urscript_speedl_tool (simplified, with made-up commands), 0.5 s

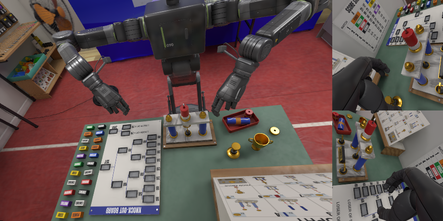R -291 509 409, 1 100 0, 76 -1 -64, 38, tips 15 20 124, 23 73 125, 6 73 125, -10 40 66, -21 39 59. L 133 518 377, -1 100 0, 71 1 71, 76, tips 15 -1 124, 24 -92 125, 7 -93 125, -10 -40 66, -22 -39 59. Base. Camera 1641, -15 80 59, 98 18 0

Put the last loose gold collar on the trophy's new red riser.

right: speedl(in_tool([0.001, 0.000, -0.001, 0.00, 0.00, 0.00]), a=5)
right: rq_move(155)
right: set_thumb([0.000, 0.000, 0.000])
right: set_index([0.000, 0.000, 0.000])
right: set_middle([0.000, 0.000, 0.000])
right: set_ring([0.000, 0.000, 0.000])
right: set_little([0.000, 0.000, 0.000])
left: speedl(in_tool([-0.154, 0.150, 0.098, 0.00, -0.01, 0.00]), a=5)
left: rq_move(52)
left: set_thumb([0.000, 0.000, 0.000])
left: set_index([0.000, 0.000, 0.000])
left: set_middle([0.000, 0.000, 0.000])
left: set_ring([0.000, 0.000, 0.000])
left: set_little([0.000, 0.000, 0.000])
set_base([0.000, 0.000, 0.000])
